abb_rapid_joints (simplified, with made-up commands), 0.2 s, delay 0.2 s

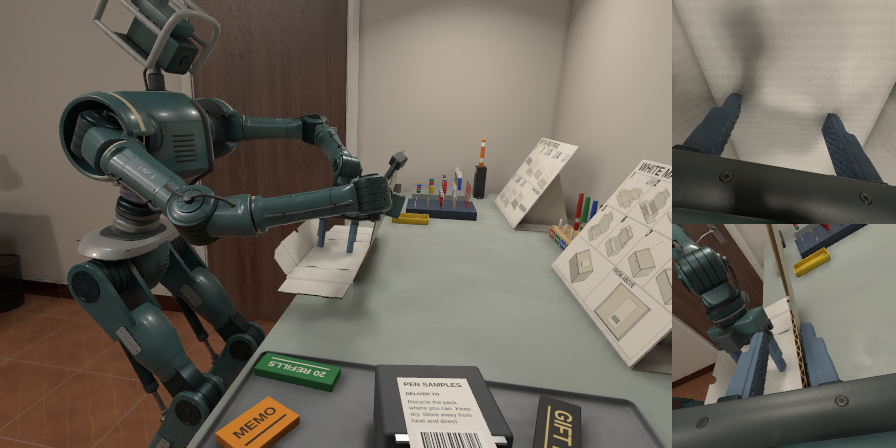R joints 63 22 -45 53 122 -80 -61, 593 -59 969, -6 96 -26, 96 -1 -28, 31. L joints 91 28 -107 89 104 -63 131, 470 60 817, -8 -26 -96, 97 -26 -1, 76. Torso joints 330. Base. Camera 699 -957 1165, -21 94 -27, 98 22 1
T_ROB_R: MoveAbsJ [63.4,22.2,-44.7,52.8,122.1,-79.7,-60.6], v10, fine, tool0;
T_ROB_R: g_MoveTo 30.9;
T_ROB_L: MoveAbsJ [90.6,28.0,-106.8,89.4,103.8,-62.9,131.4], v10, fine, tool0;
T_ROB_L: g_MoveTo 75.8;
Set_torso [329.7];
Set_base [0.0,0.0,0.0];

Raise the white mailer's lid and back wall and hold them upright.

T_ROB_R: MoveAbsJ [68.5,26.1,-52.0,64.3,114.4,-77.6,-55.6], v300, fine, tool0;
T_ROB_R: g_MoveTo 22.3;
T_ROB_L: MoveAbsJ [89.2,27.1,-107.3,87.6,104.6,-63.4,130.4], v40, fine, tool0;
T_ROB_L: g_MoveTo 76.6;
Set_torso [331.0];
